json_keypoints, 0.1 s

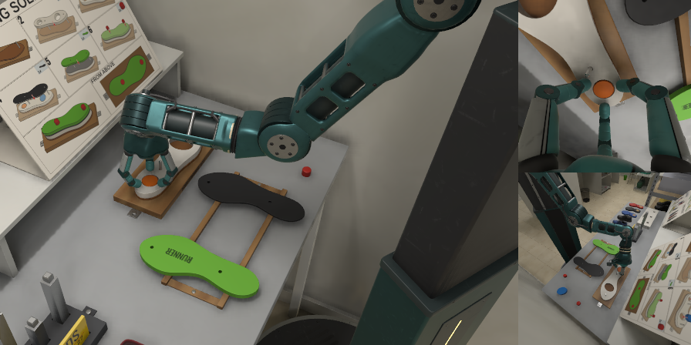R 441 278 55, 0 0 -100, -90 44 0, 43, tips 0 -32 152, 25 14 152, -25 14 152. Base. Camera -366 593 934, 57 -43 -71, -54 -84 8
{"arm": {"points": [441.0, 277.9, 174.8, 469.4, 264.0, 54.8, 412.9, 291.9, 54.7], "thumb": [0.0, -32.2, 152.1], "index": [24.8, 14.3, 151.7], "middle": [-24.7, 14.3, 151.8]}, "base": [0.0, 0.0, 0.000]}

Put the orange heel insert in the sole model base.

{"arm": {"points": [441.1, 277.9, 174.4, 474.7, 261.1, 54.4, 407.3, 294.4, 54.4], "thumb": [0.0, -38.1, 152.1], "index": [31.7, 18.2, 151.8], "middle": [-32.0, 18.5, 151.9]}, "base": [-0.1, 0.0, 0.000]}
